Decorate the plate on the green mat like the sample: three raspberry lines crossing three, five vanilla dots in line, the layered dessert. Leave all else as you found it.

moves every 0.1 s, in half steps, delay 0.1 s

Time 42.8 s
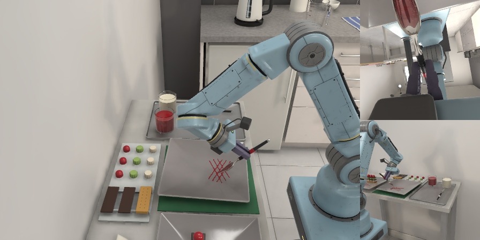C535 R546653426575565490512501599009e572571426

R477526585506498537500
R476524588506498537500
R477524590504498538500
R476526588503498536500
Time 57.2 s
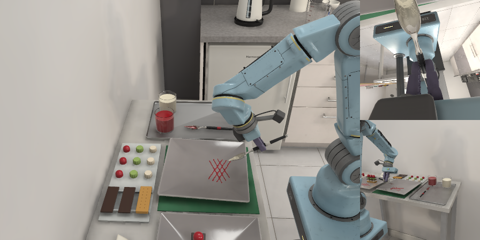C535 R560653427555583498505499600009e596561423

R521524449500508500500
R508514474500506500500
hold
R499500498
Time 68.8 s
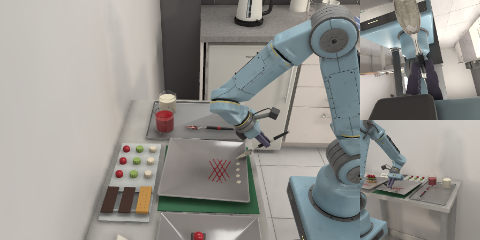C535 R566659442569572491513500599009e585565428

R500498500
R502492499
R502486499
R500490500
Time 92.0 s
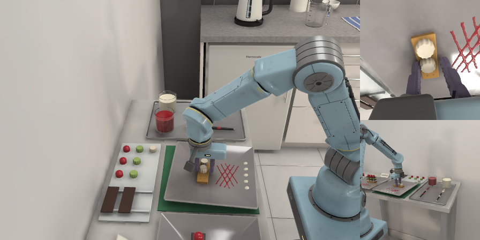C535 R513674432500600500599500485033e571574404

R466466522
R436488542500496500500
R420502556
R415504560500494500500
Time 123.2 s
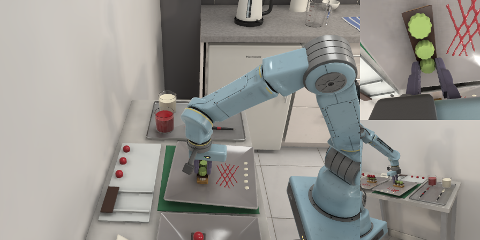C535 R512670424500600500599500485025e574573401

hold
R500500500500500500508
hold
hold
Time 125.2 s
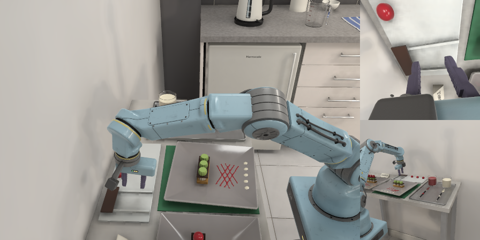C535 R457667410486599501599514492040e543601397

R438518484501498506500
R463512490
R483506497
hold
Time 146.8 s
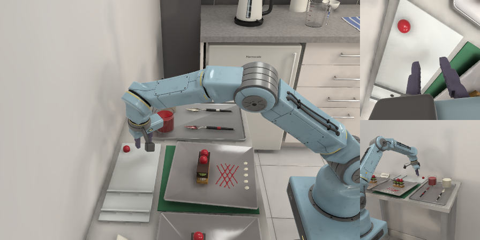C535 R462667453489598516580499560032e542597419

R443522528501492502500
R465514516
R485506507
hold
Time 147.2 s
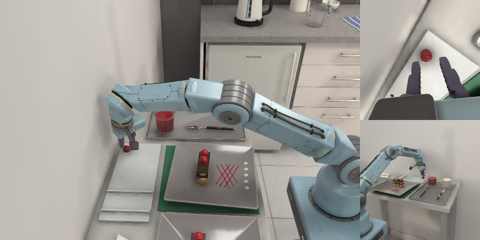C535 R449671459488598515575500566032e532611428

hold
hold
hold
R497512499
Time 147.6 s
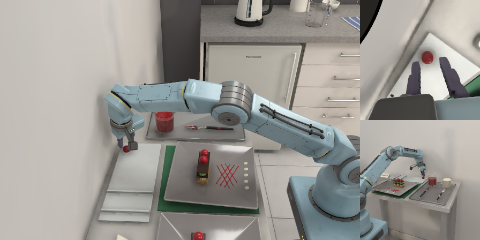C535 R449672459488598515576500566032e532612428

R497524499
R500528500
R503522501
R503514503
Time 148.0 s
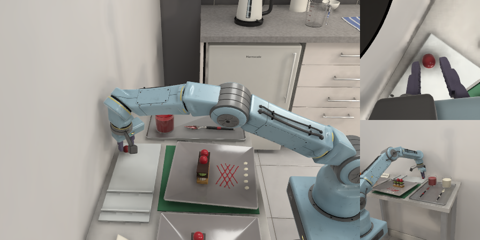C535 R449676459488598515576500565032e532613428

R502506504
hold
hold
R502500499500498500490
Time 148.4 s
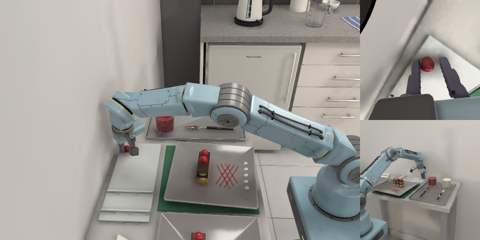C535 R449677460488598515576500565032e531613428

hold
R500500500500500500500
hold
hold
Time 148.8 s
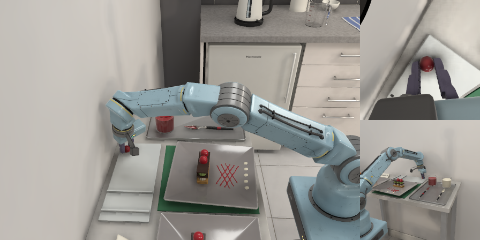C535 R449677460488598515575500566023e532613428

hold
R500476500
R505450498
R529442482500506500500
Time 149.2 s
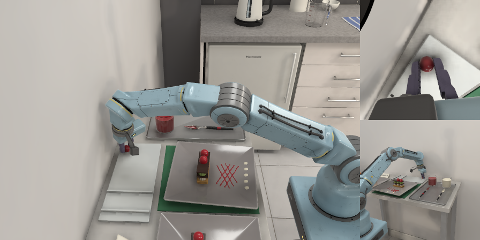C535 R449676460488598515575500566023e532612428

R557454466500510500500
R578462454500514500500e559414441
R585468451500516500500
R588476447500518500500
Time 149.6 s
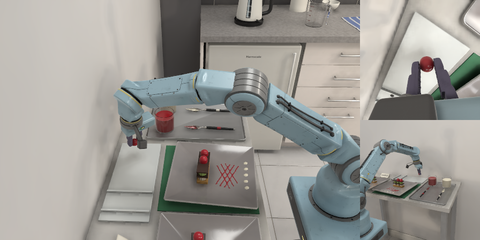C535 R460665453488598515580500561023e541598420

R592480447500518500500
R590482446499518498500
R592482445501520497500
R590482446502520499500
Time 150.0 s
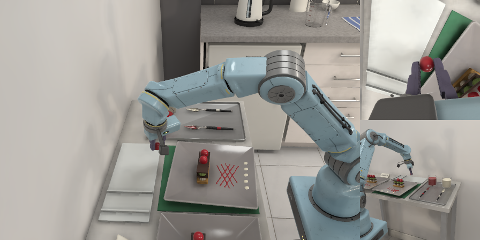C535 R483660440490598516588501548023e561579406

R590482446500518500500
R592490445499516498500
R587498450499514498500
R567506459
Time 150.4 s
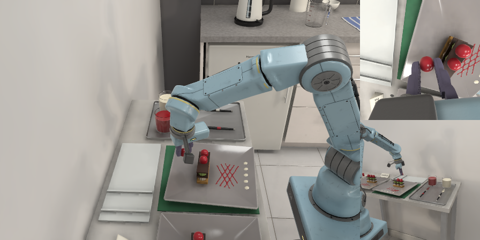C535 R501657430493598517593500537023e575572402

R550510471502504499500
R524508485
R506502495
hold
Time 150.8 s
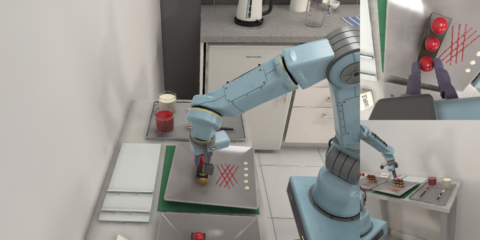C535 R512659423494598518594500533023e584568401

hold
hold
R500510500
R500520500
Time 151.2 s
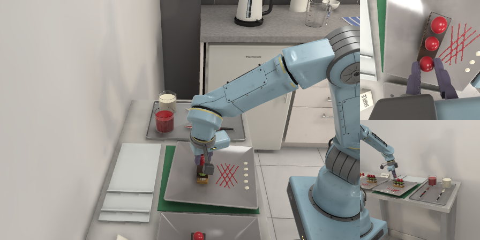C535 R512659423494598518594500533023e584568401

R499522498
R499520498
R500514500
R501508502
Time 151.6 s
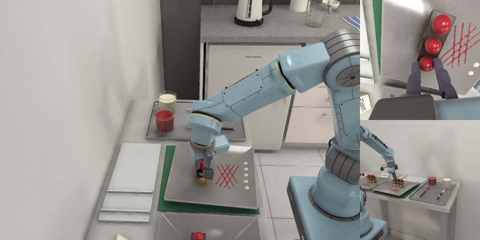C535 R512664423494598518594500533023e581569399

R500504500
R500502500
hold
hold
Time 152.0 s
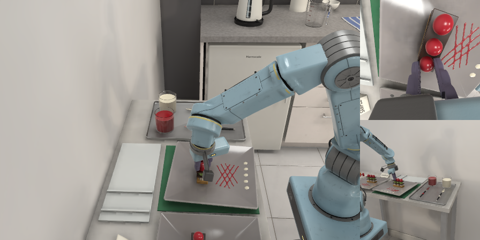C535 R512664423494598518594500533023e581569399

R500500500500500500509
hold
hold
hold
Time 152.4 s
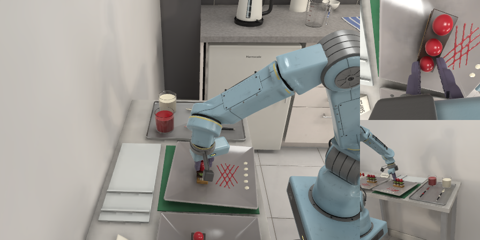C535 R512664423494598518594500533031e581569399

R500492500
R497470499
R498448495500500500528
R501440487
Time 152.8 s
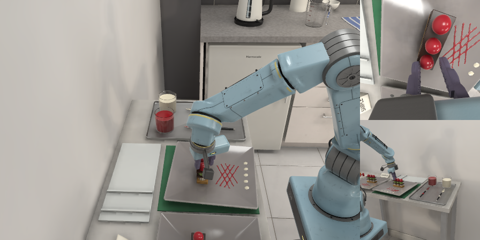C535 R512662423494598518594500533032e582569400

R505440472
R509440452
R512442435
R513448431
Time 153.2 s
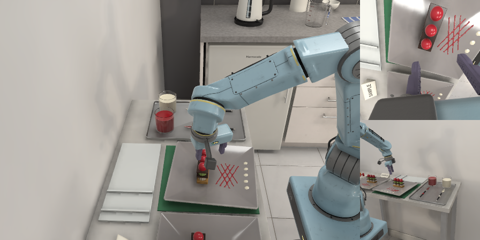C535 R513648417494598518594500533060e590565402

R511452438
R510464454
R507478471
R502490486
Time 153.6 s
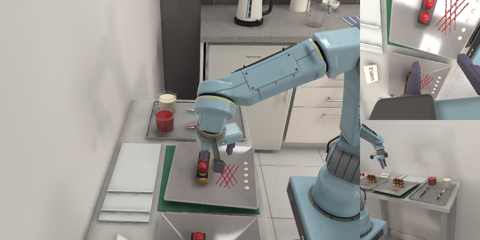C535 R515638404494598519594500533060e596564401

hold
hold
hold
hold
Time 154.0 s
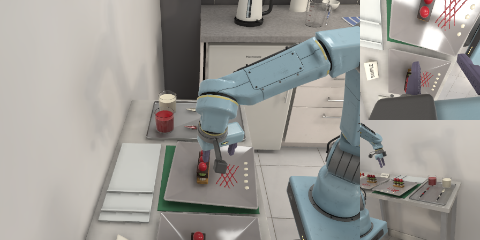C535 R516636402494598518594500533060e596564401

hold
hold
hold
hold
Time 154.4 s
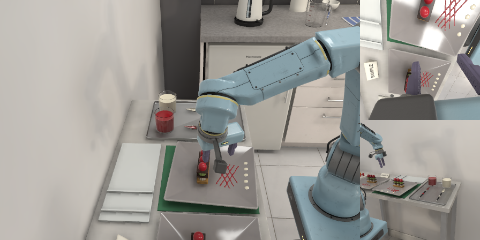C535 R516637402494598518594500533060e596564401

hold
hold
hold
hold
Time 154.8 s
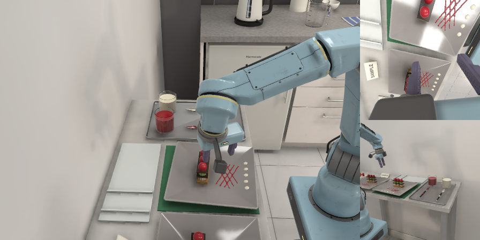C535 R516637402494598518594500533060e596564401

hold
hold
hold
hold
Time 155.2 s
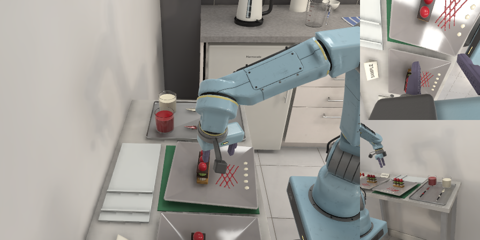C535 R516637402494598518594500533060e596564401

done
